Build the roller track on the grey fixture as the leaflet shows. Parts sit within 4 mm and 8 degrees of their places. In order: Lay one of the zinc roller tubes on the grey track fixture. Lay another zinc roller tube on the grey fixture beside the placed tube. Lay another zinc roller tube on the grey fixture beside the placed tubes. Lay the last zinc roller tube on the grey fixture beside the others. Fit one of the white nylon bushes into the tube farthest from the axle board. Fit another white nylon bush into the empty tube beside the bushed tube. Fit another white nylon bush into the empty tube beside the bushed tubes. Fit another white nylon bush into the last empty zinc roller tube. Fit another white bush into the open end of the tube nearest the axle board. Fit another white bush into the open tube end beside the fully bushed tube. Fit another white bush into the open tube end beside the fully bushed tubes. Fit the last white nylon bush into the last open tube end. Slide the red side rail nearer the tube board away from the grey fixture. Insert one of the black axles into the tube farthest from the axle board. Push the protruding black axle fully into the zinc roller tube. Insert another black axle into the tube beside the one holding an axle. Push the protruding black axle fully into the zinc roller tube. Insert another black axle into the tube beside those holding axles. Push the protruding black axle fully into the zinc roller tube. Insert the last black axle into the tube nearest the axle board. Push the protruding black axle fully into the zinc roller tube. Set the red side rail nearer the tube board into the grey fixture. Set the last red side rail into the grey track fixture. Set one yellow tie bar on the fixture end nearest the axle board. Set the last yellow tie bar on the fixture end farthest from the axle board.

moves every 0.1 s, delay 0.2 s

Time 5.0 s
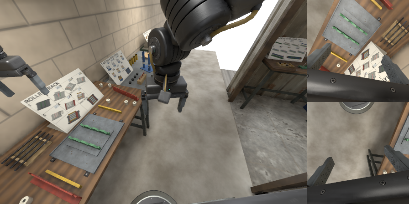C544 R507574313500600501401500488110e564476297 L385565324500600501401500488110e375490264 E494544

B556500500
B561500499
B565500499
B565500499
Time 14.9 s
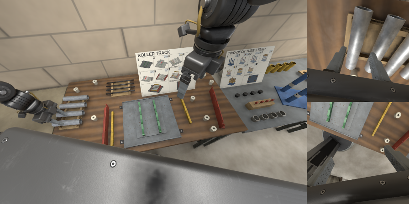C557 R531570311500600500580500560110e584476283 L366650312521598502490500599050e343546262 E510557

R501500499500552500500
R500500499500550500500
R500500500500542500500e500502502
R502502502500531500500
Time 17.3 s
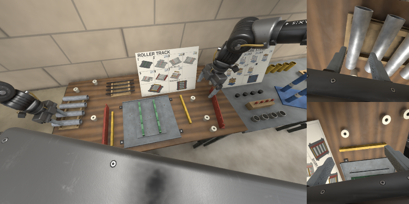C557 R570619349492600497529500404110e609522306 L366650312521598502490500599050e343546262 E510557

L503510497
L504520494500499500500
L503525494
L501522498
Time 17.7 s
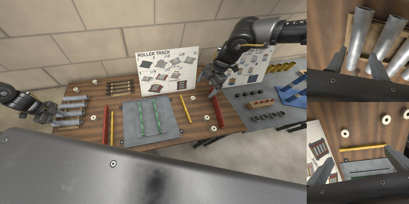C557 R570619349492600498529500404110e609522306 L367654311521598502489500599050e343547263 E510557

L501514499
hold
R501500500 L500500500
L500500500500500500460
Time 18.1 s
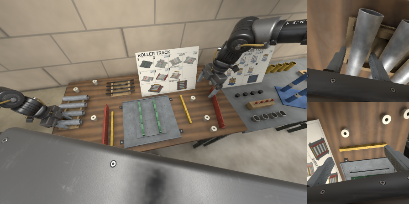C557 R570619349492600498529500404110e609522305 L367661310521598502489500599050e344550265 E510557

L500500500500500500460
L501500500500500500460
L500500500500500500460
L500500500500500500490
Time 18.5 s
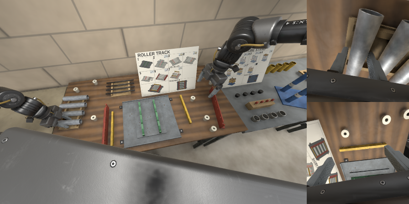C557 R570619349492600498529500404110e609522306 L367661310521598502489500599033e344550265 E510557

L500500500500500500490
L501497500500500500490
L502484501
L506470502
L521466506
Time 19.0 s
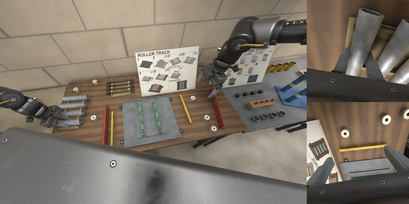C557 R570619349492600497529500404110e609522305 L367659310521598502489500599033e344549264 E510557

L538470510500499500500
L549478514
L553484515
L554489516500499499500
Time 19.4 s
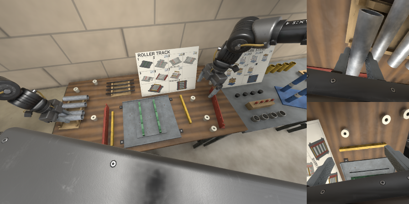C557 R570619349492600498529500404110e609522306 L380647315520598502488500599033e344548265 E510557

L554491515
L555492515500499500500
L556494515500499500500e520527544
L556497515500499500500e525525547
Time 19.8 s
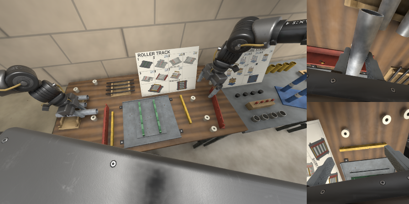C557 R570619349492600498529500404110e609522306 L403643321521598503486500599033e348559278 E510557

L556498515500499500500e529516550
L556499515e532509551
L555498515500499499500e537501551
L556499515e542495551
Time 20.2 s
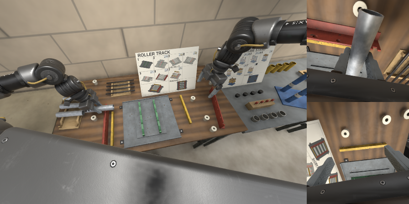C557 R570619349492600498529500404110e609522305 L426642328520598503485500599033e359566299 E510557

L555499515500499500500e545490549
L556499515500498500500e548488546
L555500515e549492540
L554501515e551500534
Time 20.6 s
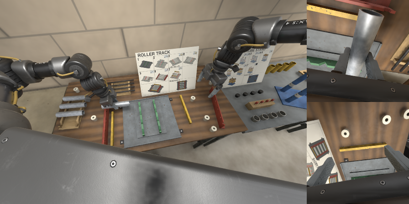C557 R570619349492600498529500404110e609522305 L449643335521598503483501598033e377563320 E510557

L554503515501499500500e552505529
L555505514e554507525
L553507514500499499500e553507520
L547510512500499499500
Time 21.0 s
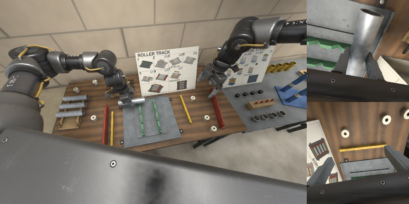C557 R570619349492600498529500404110e609522305 L471645342520598504481500598033e399564333 E510557

L537513510
L522516505
L509517502
L501512500
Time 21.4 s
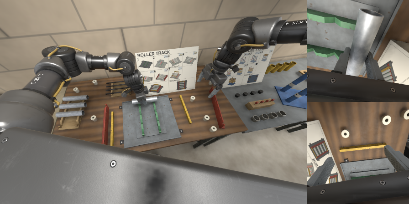C557 R570620349492600498529500404110e608522305 L487650346520598504480501598033e414569337 E510557

hold
L499499500500499500500
hold
hold
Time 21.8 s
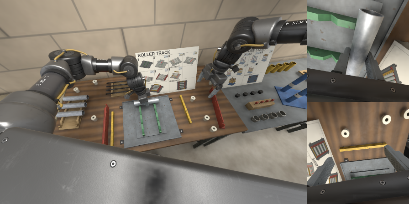C557 R570619349492600498529500404110e609522305 L488653346521598504480500598033e415571337 E510557

L500503499
L500508498500500500512
L500507498
hold
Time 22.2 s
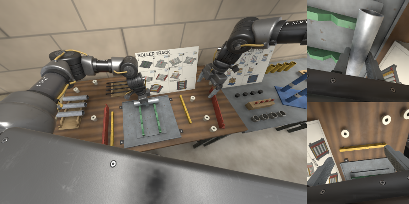C557 R570620349492600498529500404110e609522306 L488655346521598504479501598033e415572337 E510557

hold
L500498499
L500489500
L500479500
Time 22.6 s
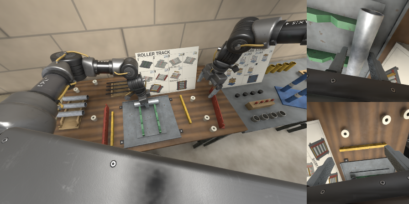C557 R570620349492600498529500404110e609522306 L488656346521598504479500598045e415573337 E510557

L500475500
L497478499500500500505e498478504
L481486497
L463495495500501500500
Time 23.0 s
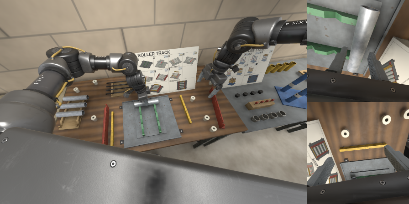C557 R570619349492600498529500404110e609522306 L487647346521598504479500598045e414566338 E510557

R499499500500501500500 L450500493
L446501493500501500500
R499500500500500500500 L445501492500501500500
L446501492499502500500e451493474
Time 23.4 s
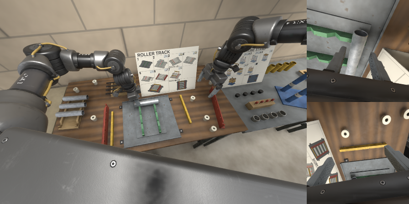C557 R570619349492600498529500404110e609522305 L470645343521598504480500598050e397564332 E510557

L447501492
L446500493500501500500
L446501492500501500500
L445501492500501501500
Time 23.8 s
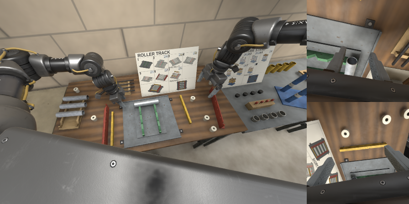C557 R570620349492600497529500404110e609522306 L447646340521598503482500598050e376562319 E510557

L447501493500501501500
L446500493500502500500
L446500493
L446501492500501500500
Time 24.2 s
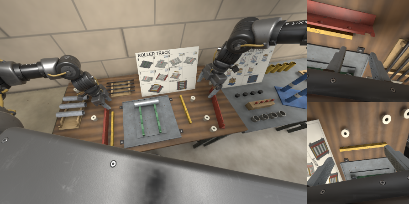C557 R570620349492600497529500404110e609522306 L424646336521598503485500599050e361559303 E510557

L446501492
L446501493500501501500
L446500493
L446500492500501500500
